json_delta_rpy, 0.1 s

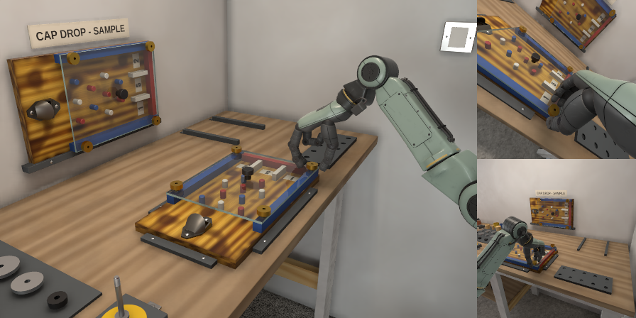R 520 212 63, 1 0 -100, 74 68 1, 36, tips 20 28 148, 31 84 150, 8 84 150, -13 49 80. Base. Camera -285 685 455, 87 -30 -39, -33 -95 0

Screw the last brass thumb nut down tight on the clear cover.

{"arm": {"grip": 0.30, "index": {"index_x": 0.0, "index_y": -1.1, "index_z": -0.5}}}
